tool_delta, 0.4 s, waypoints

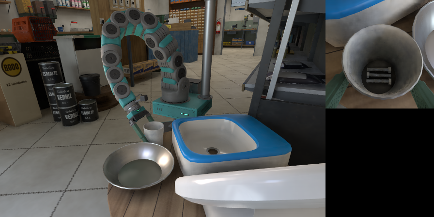R -52 401 678, 55 74 -37, -56 0 -83, 80. Camera 775, -1 37 93, 100 3 0

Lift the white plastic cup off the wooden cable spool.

R500500511500500500500
